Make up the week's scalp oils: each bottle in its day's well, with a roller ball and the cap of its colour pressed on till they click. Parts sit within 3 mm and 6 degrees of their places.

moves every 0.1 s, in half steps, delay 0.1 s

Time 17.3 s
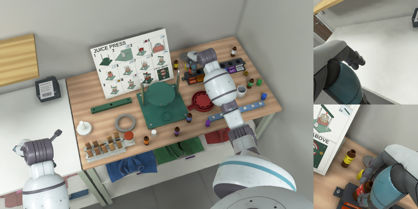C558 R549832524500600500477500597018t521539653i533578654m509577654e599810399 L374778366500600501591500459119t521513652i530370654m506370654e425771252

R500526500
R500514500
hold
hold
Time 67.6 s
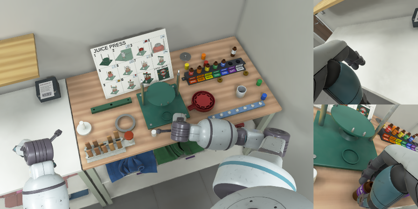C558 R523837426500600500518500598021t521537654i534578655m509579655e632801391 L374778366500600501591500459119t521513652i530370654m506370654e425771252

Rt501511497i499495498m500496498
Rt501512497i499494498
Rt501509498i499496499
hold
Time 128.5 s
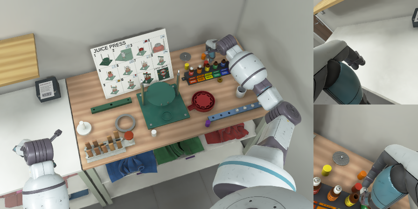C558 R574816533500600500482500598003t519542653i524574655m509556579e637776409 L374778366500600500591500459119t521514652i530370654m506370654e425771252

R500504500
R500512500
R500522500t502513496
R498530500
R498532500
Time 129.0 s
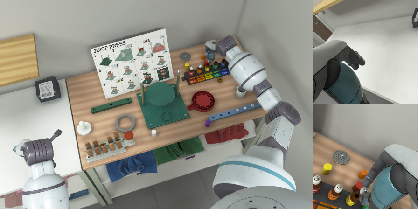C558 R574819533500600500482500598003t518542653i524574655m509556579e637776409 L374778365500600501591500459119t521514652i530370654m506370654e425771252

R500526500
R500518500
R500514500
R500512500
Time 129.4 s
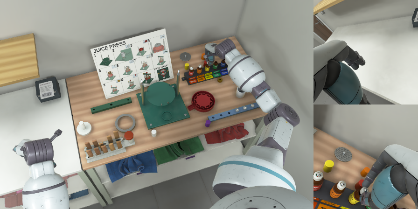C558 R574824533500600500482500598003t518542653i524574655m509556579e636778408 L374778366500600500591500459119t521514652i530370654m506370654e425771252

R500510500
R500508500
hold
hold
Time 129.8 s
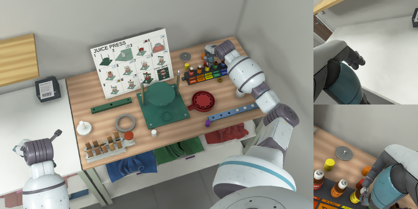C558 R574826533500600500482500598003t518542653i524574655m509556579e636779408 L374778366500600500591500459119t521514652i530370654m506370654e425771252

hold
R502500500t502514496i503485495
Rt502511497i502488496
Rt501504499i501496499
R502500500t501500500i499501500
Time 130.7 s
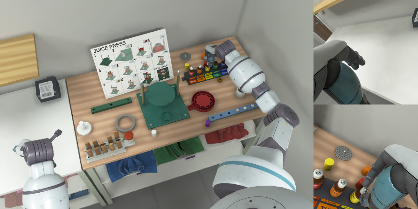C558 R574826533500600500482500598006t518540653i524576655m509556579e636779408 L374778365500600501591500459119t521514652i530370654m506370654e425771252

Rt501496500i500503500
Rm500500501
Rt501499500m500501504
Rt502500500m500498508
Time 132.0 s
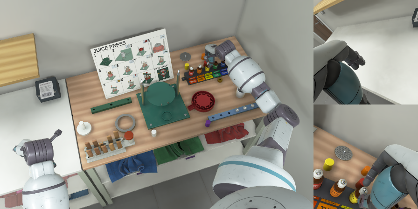C558 R574825533500600500482500598010t521537653i524579655m509555592e636779408 L374778366500600500591500459119t521514652i530370654m506370654e425771252

R500490500i500495500
R500494500t500503500i500495500
Rt500503500i500495500
Rt500503500i501495500
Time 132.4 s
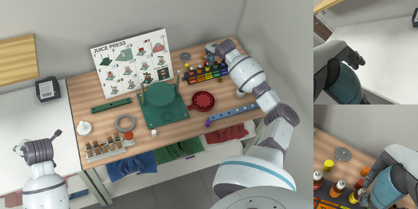C558 R574824533500600500482500598003t521541653i524573655m509554593e636778408 L374778365500600501591500459119t521514652i530370654m506370654e425771252

Rt500503500i501494500
Rt500503500i501494500
Rt500504500i500498500
Rt500501500i500496499
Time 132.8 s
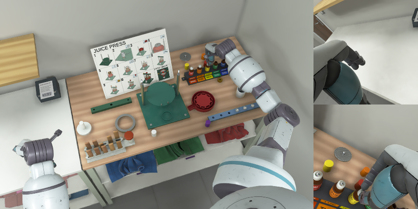C558 R574823533500600501482499598000t521544653i525568656m509554593e636778408 L374778365500600501591500459119t521514652i530370654m506370654e425771252

R500510500t501505498i501493497m500500498
R500520500m500500496e502498500
R500528500t501507498i501493498
R502534500m500500497
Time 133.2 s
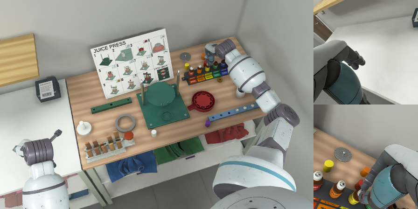C558 R574824533500600501482499598000t521544653i525567655m509554590e636778408 L374778365500600501591500459119t521514652i530370654m506370654e425771252

R502536498t501506499m500500498
R502532498i501492498
R502518498
R504506500t501504499i501494498
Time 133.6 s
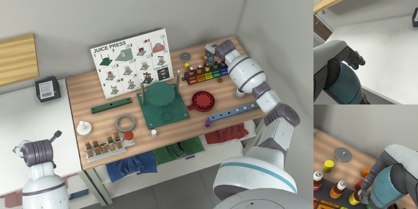C558 R574824533500600502482498598000t521545653i525567656m509554588e636778408 L374779365500600501591500459119t521514652i530370654m506370654e426771252

R502504500t500501500i500499500
Rt500500499i500501500
R500504498498500500500i500501500
R502506498t500499500i500502500
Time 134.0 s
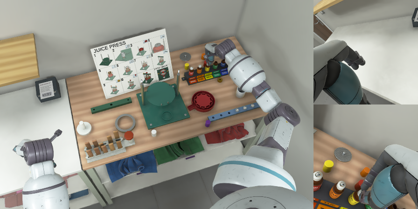C558 R574824533500600501482499598000t521544653i525568656m509554588e636778408 L374778366500600500591500459119t521514652i530370654m506370654e425771252

Rt500499500
Rt500497500i499504499
Rt500492500i498510499m500500502
Rt500490501i498515499m500500503
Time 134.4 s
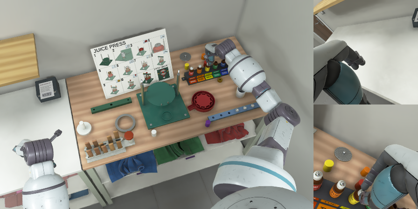C558 R574824533500600500482500598000t520543652i524569655m509554588e636778408 L374778365500600501591500459119t521514652i530370654m506370654e425771252

Rt501493501i499513499
Rt501497500i500504500m500500503
Rt501501500i500499501
Rt500502500i500497501m500500502
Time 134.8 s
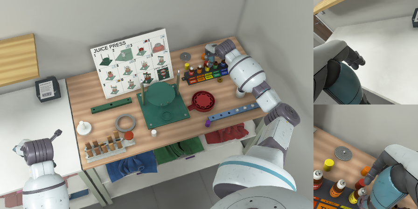C558 R574825533500600500482500598014t521534653i523583654m509554591e636778408 L374778366500600501591500459119t521514652i530370654m506370654e425771252

hold
hold
Rt500501500
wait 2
R500506500
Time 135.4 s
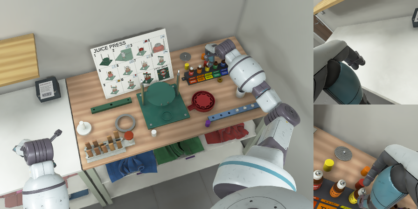C558 R574825533500600500482500598011t521536653i523580655m509554593e636778408 L374778366500600501591500459119t521514652i530370654m506370654e425771252

R500510500
R500510500
R500506500
hold
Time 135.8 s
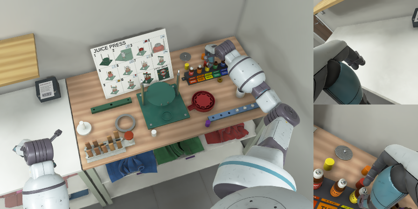C558 R574826533500600500482500598011t521536653i523580655m509554593e636778408 L374778366500600500591500459119t521514652i530370654m506370654e425771252

Rt500501500i500498500
Rt500505500i500494500
hold
Rt500505500i501494500
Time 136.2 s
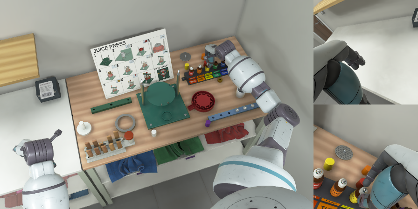C558 R574826533500600500482500598006t521539653i524576655m509554593e636778408 L374778366500600501591500459119t521514652i530370654m506370654e425771252

Rt500499500i500498500
Rt500506498i501493498m500500499
Rt501512496i502488495m500500496
Rt502517495i503484494
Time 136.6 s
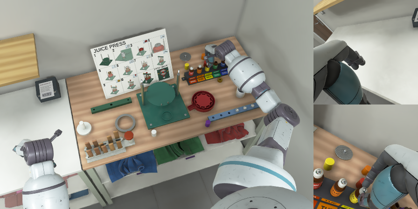C558 R574826533500600500482500598004t521540653i524573655m509554591e636778408 L374778366500600500591500459119t521514652i530370654m506370654e425771252

Rm500500496
Rm500500496
Rm500500496
Rm500500496
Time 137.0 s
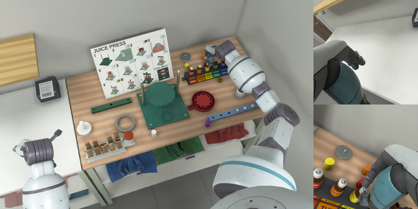C558 R574826533500600500482500598003t521541653i525573654m509555587e636778408 L374778366500600500591500459119t521514652i530370654m506370654e425771252

hold
Rm500500496
hold
Rt503514496i502486496m500500496
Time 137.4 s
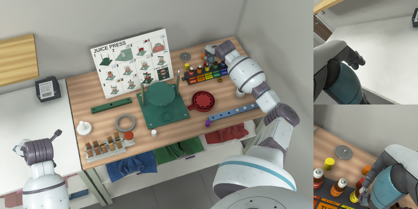C558 R574826533500600500482500598003t521541653i525573654m509555582e636778408 L374778366500600500591500459119t521514652i530370654m506370654e425771252

R500494500
R500484500i502487496m500501498
R500480500
hold
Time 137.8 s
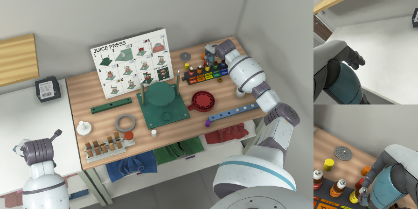C558 R574824533500600500482500598003t521541653i525573655m509555579e636778408 L374778366500600500591500459119t521514652i530370654m506370654e425771252

hold
R500500500
hold
R500500500
R500510500
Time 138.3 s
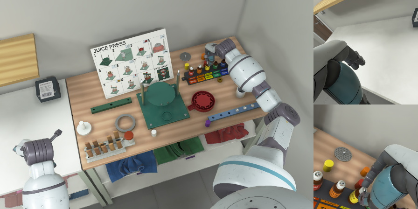C558 R574824533500600500482500598003t521541653i525573655m509556579e636778408 L374778366500600500591500459119t521514652i530370654m506370654e425771252

R500520500t503510497i501491497
R500518500t501503499i500497499
R500508500t500499500i500501500
hold
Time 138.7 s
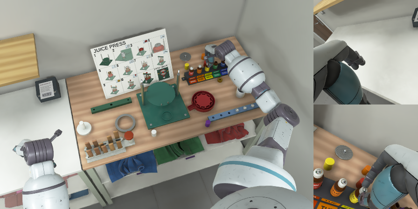C558 R574826533500600500482500598006t521539653i524575655m509556579e636778408 L374778366500600500591500459119t521514652i530370654m506370654e425771252

Rt500499500i500501500
hold
Rt500497500i500503500
Rt500495500i499507500m500499504
Rt500495500i499506500m500498508
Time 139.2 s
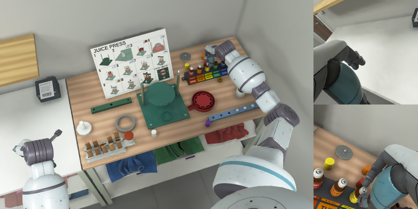C558 R574827533500600500482500598010t521536653i524578655m509555579e636778408 L374778366500600500591500459119t521514652i530370654m506370654e425771252

Rt500497500m500498509
R500498500i499501500m500500508
R500486500i499501500m500500503
R500470498t500501500i499500500m500500503
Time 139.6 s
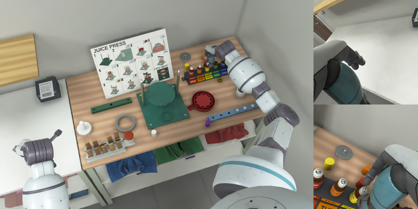C558 R574826533500600500482500598014t521533653i523582655m509554589e636778408 L374778366500600500591500459119t521514652i530370654m506370654e425771252

R502440496m500500503
R510420490
R524412476500498500500
R542428460m499501501e538492476
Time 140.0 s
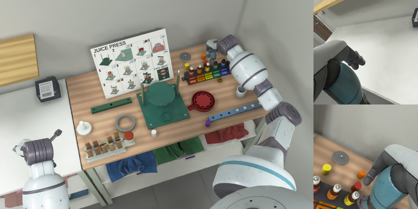C558 R576812531500600500482499598013t521534653i523582655m509554592e639776407 L374778366500600501591500459119t521514652i530370654m506370654e425771252

R558460444498496500500
R570490432498494500500
R574520420498492500500
R566530416500492500500
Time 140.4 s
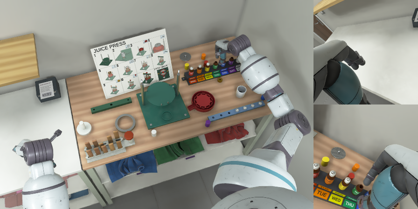C558 R589807518500600500478499598013t521534653i523582655m508554593e648781395 L374779365500600501591500459119t521514652i530370654m506370654e426771252

R542538408498492500500
R518542402498492498500e540534416
R496542398498492498500
R490540398498494500500
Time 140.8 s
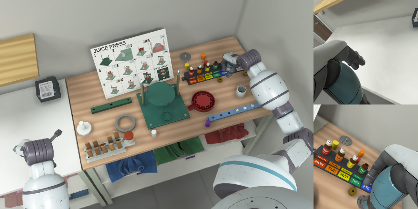C558 R595814502500600501474499597013t521534653i523582655m508554593e655787382 L374778365500600501591500459119t521514652i530370654m506370654e426771252

R504540398498494500500
R526538400498492500500
R546534402
R556530406498496502500
